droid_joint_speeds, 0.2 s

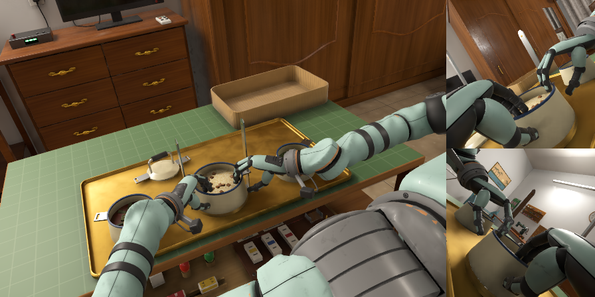R joints 67 31 -74 102 1 -45 97, 516 105 60, 38 49 -78, 62 50 61, 25, tips 12 21 104, 18 59 105, 4 58 105. L joints 30 65 -30 103 127 -28 -33, 525 200 65, 18 -58 -79, -69 50 -52, 24, tips 13 -21 105, 18 -57 105, 4 -58 105. Torso joints 182. Camera -50 408 600, 75 -35 -56, -48 -87 -11

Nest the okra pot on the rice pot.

[0.17, 0.07, 0.07, 0.36, 0.42, -0.40, -0.08, 0.70, 0.000, 0.000, 0.000, 0.000, 0.000, 0.000, 0.000, 0.000, 0.000, -0.04, 0.36, 0.09, 0.33, 0.10, 0.11, 0.12, 0.70, 0.000, 0.000, 0.000, 0.000, 0.000, 0.000, 0.000, 0.000, 0.000, -0.001]
